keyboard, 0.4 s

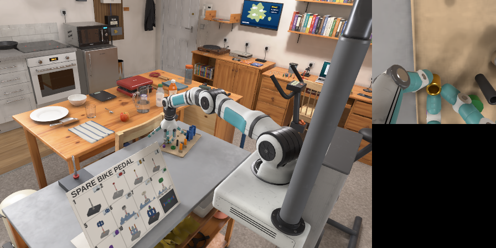R -50 833 1324, 0 100 0, 21 0 -98, 16, tips 0 -16 147, 112 -37 129, 9 13 147, -10 13 147, -113 -36 129. Base. Camera 1721, 3 47 88, 100 -7 0

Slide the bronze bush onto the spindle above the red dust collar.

> x16 thumb 0 4 -3 index -5 2 5 middle -2 -4 -2 ring 3 -4 -2 little 4 1 4
